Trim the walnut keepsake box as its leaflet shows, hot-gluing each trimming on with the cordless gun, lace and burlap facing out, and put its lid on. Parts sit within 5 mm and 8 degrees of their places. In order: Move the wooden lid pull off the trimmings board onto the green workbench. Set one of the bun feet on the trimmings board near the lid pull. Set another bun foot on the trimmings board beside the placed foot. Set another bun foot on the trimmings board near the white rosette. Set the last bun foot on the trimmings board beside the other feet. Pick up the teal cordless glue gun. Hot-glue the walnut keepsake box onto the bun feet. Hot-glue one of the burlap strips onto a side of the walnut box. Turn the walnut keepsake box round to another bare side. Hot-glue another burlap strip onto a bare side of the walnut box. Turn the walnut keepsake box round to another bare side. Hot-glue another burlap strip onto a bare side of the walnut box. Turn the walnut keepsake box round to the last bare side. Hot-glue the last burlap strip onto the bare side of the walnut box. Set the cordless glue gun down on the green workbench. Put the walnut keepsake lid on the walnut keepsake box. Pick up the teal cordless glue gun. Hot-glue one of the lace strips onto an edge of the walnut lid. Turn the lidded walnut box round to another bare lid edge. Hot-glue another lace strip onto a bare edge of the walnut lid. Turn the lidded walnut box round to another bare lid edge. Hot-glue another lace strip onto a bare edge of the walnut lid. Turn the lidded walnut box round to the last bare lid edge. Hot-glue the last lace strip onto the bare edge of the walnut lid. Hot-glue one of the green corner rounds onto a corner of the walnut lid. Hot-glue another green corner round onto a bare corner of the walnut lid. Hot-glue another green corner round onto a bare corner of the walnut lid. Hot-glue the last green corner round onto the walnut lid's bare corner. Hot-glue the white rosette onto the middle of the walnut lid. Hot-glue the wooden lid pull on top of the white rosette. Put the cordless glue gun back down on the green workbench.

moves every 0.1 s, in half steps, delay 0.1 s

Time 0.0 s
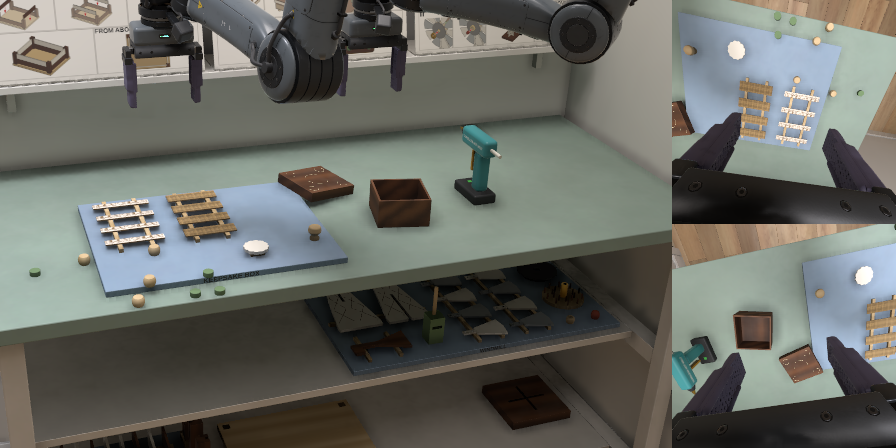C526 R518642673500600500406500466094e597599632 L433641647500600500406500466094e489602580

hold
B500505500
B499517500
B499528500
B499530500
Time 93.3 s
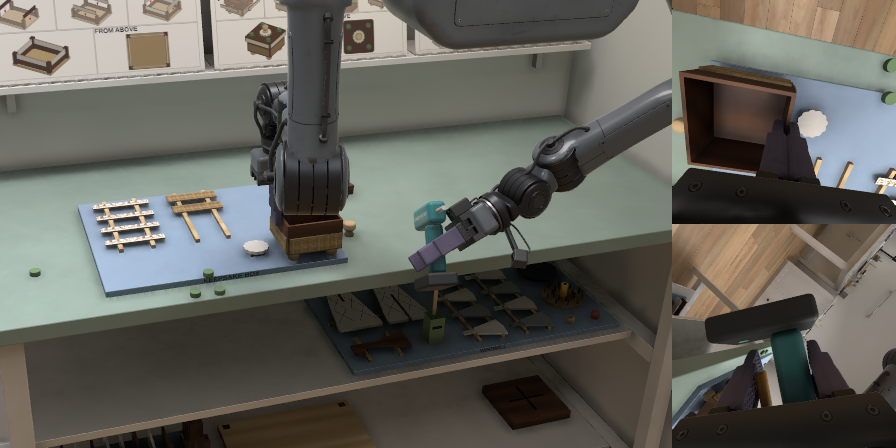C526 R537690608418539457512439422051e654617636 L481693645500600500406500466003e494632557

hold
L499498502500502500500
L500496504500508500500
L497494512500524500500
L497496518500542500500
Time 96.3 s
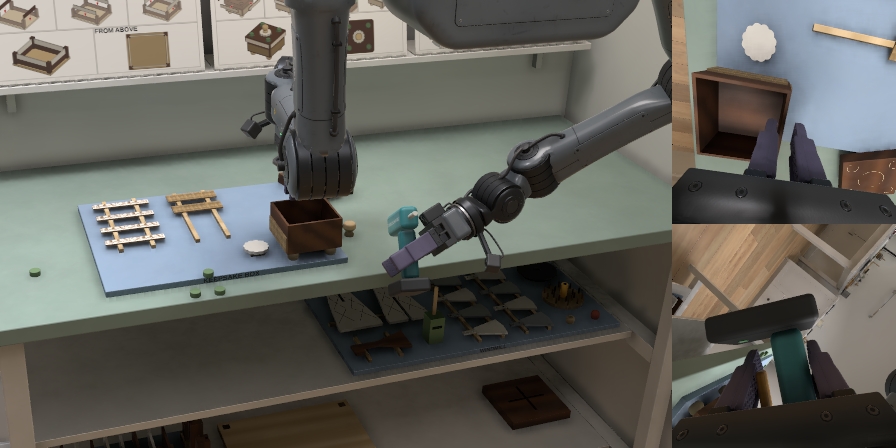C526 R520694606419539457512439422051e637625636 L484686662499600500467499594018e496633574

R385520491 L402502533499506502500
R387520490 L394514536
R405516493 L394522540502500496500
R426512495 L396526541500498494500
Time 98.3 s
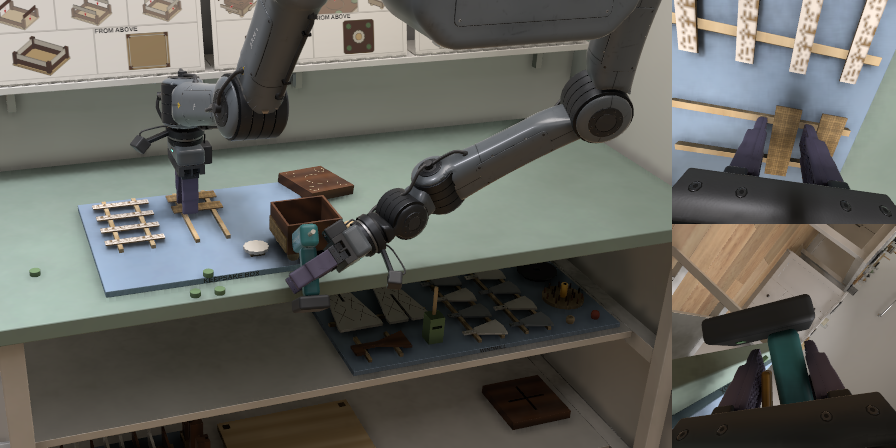C526 R488700604419539456513439422047e607631634 L436705681500600500466500594039e471624603

R520498508
R527498509
R530500510
R527500509
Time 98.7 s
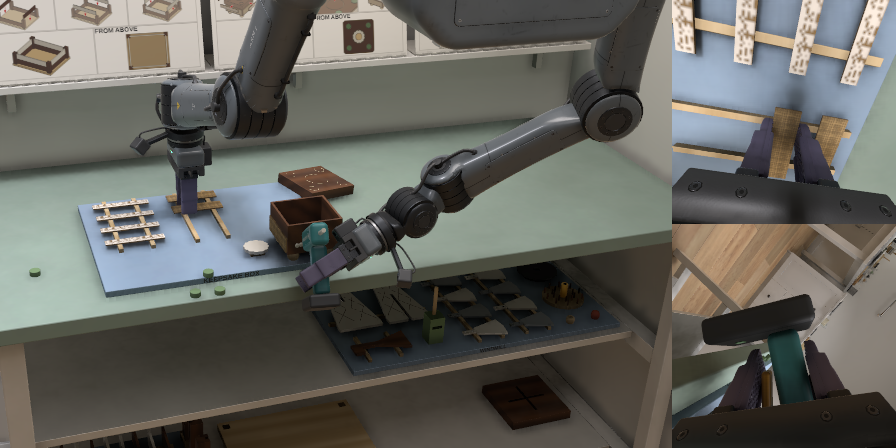C526 R493700607419539456513439422046e613631635 L436705681500600500466500594027e471624603

R521500507
R512498503
hold
hold
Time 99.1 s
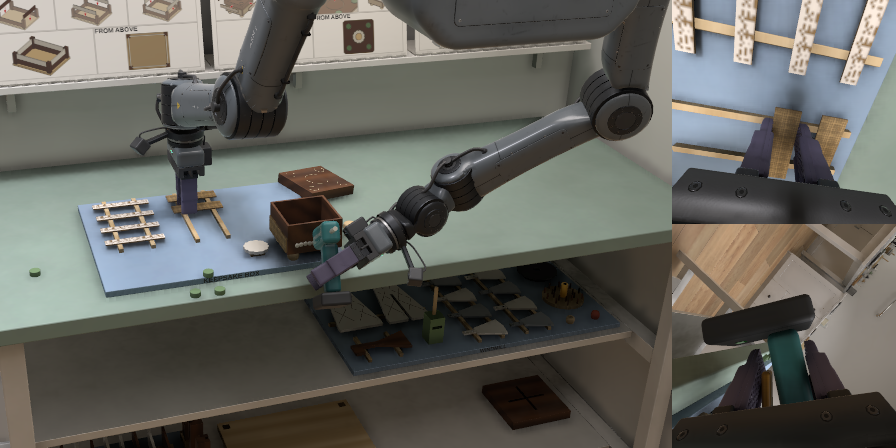C526 R496700608419539456513439422046e615630635 L436705681500600500466500594027e471624603

hold
R506500502500500500509 L501496498500500500509
R511500505 L503488499502500501500
R519500506 L514478497512500503500
R523498507 L526470489522500505500
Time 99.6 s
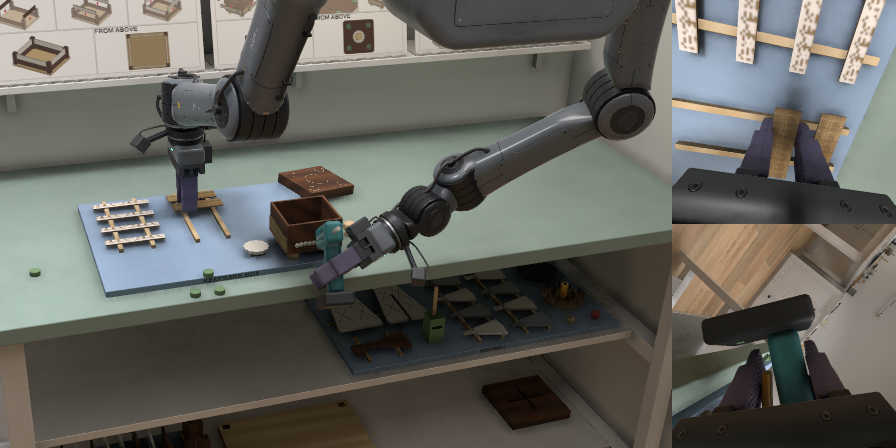C526 R498700609419539456513439422050e617630636 L437702681499600504466496594027e473626599

R522498505500500500509 L546468474535502510500
R512500503 L563466463547502513500e565536354
R504500500500502500509 L575462451553500513500e560520330
R503498499 L578456444555500514500e542498322
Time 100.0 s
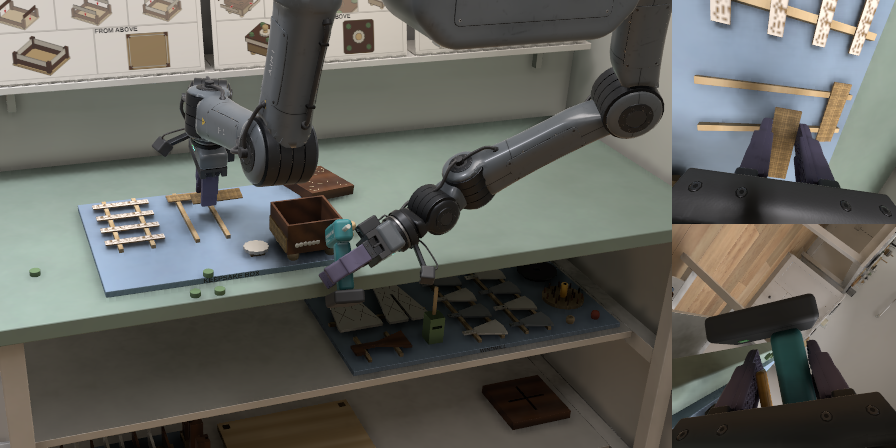C526 R501700609419539457512439422051e620630636 L450695673490593535468464588028e485633570

R505492493 L580452438555502514500e532476325
R514486488 L581450436553504513500e537460340
R542482487e546490504 L580452432548502514500
R570476492 L578456428548500514500
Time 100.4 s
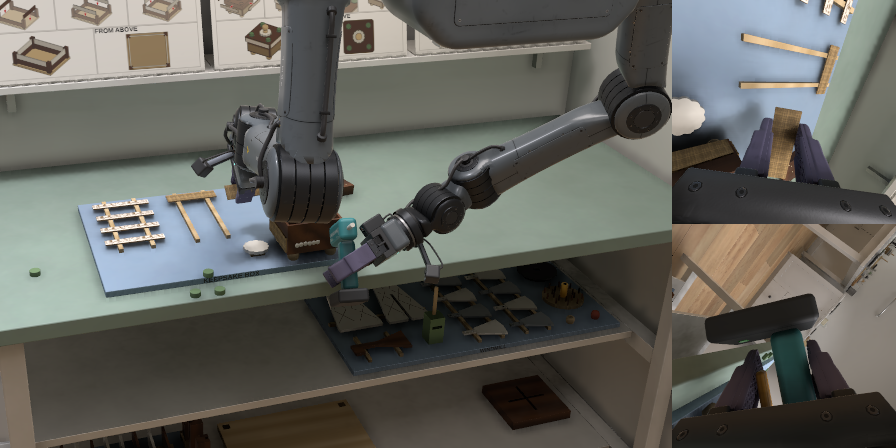C526 R505698607419539457512439421051e626629636 L467684659482572567475431568028e494625536

R598476500 L577466424550500514500
R608476502 L574476420550498514500
R605476503499500502500 L572494422550496516500
R594478504 L566516424551496519500
